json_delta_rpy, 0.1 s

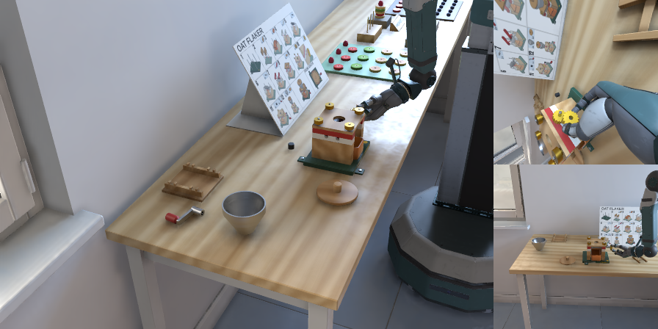R 486 -324 85, 92 -34 17, -1 -49 -87, 14, tips 16 27 125, 15 67 125, 7 45 63. Base. Camera 1874 87 849, -73 -41 -54, -46 89 -5

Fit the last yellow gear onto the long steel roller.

{"arm": {"position": {"x": 5.6, "y": 0.6, "z": 0.1}, "rotation": {"roll": 0.4, "pitch": -0.3, "yaw": 0.5}, "grip": 0.00}}
